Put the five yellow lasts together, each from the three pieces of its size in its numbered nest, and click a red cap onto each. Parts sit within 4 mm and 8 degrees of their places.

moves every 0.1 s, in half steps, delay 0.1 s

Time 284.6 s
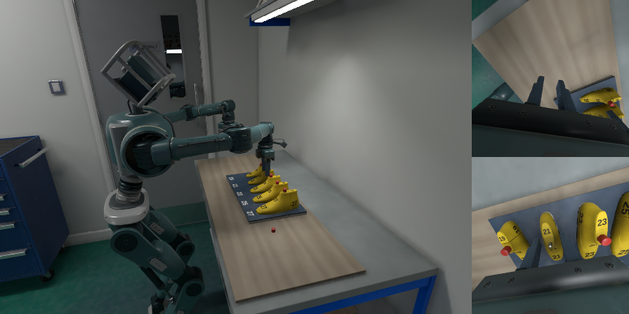C522 R529635530500600500520500402037e498571462 L488618587500600500589500454026e430578631

R498416470500504500500
R495412438500508500493
R494444402500516500500
R494488378500526502500
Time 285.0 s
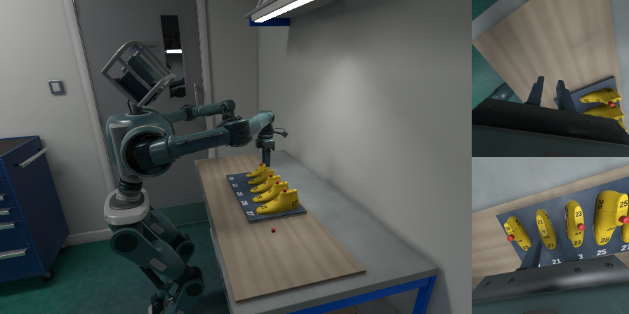C522 R528620523500600500518500402032e497562455 L488618587500600500589500454026e430578631

R494516366500532502500
R492524364500534502500
R492526364500536502500e456514385
R492528366500536500500e448514393
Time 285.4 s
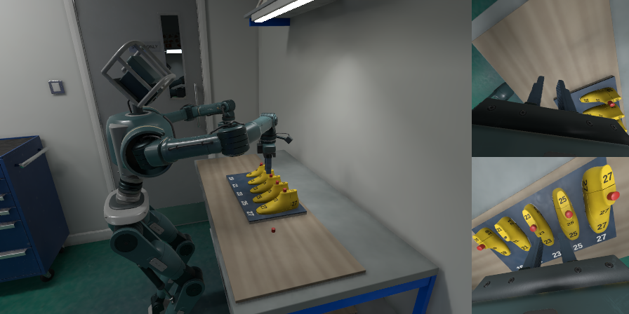C522 R527620497500600500497500400030e492563430 L488618587500600500589500453026e430578631

R492528366498536500500e444518403
R492528366498536502500e438526409
R492526366500536502500e435528417
R492530366500534502500e431526425
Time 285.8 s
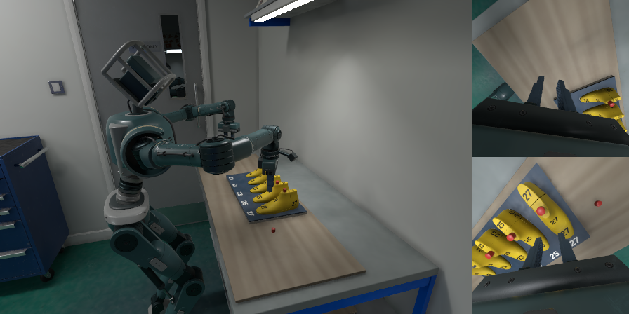C522 R525626468500600500470500404030e480567408 L488618587500600500589500454026e430578631

R492536372500526500500
R494544386498518500500
R495552428
R498554470
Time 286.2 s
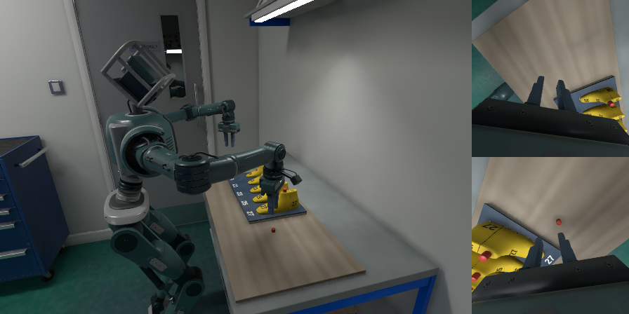C522 R524633442500600501452501412030e465573394 L488618587500600500589500453026e430578631

R500534494
R502512498
hold
hold
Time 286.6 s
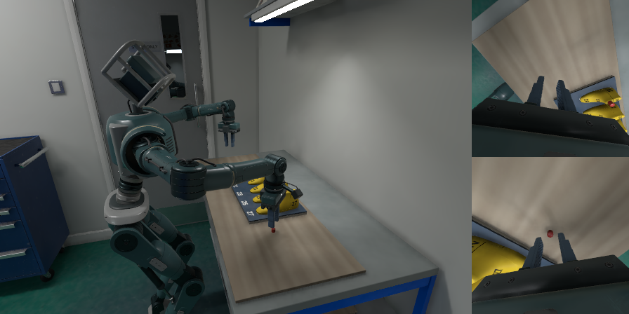C522 R523640438499600500451500413030e464575393 L488618587500600500589500454026e430578631

R500518502
R500536502502500502500
R500540500
R500530500500500500469
